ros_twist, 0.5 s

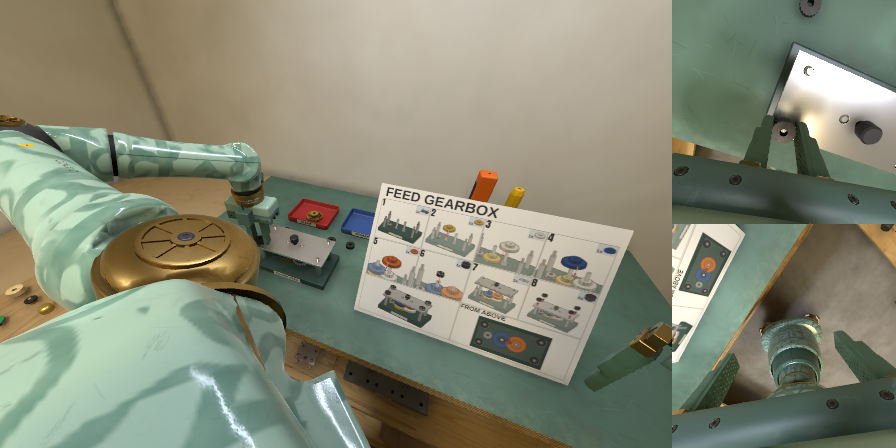R 411 -26 250, 0 0 -100, 0 -100 0, 110. L 179 585 98, 0 1 -100, 75 -67 0, 25. Base. Head 62 39. Camera 131 77 524, 37 69 -63, 88 -47 0

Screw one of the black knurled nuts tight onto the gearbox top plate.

right_twist: {linear: {x: 0.000, y: 0.000, z: 0.000}, angular: {x: 0.00, y: 0.00, z: 0.00}}
right_gripper: {position: 0.110}
left_twist: {linear: {x: 0.000, y: 0.000, z: 0.000}, angular: {x: 0.00, y: 0.01, z: -0.51}}
left_gripper: {position: 0.035}
cmd_vel: {linear: {x: 0.000, y: 0.000}, angular: {z: 0.000}}
head: {pan: 0.00, tilt: 0.00}
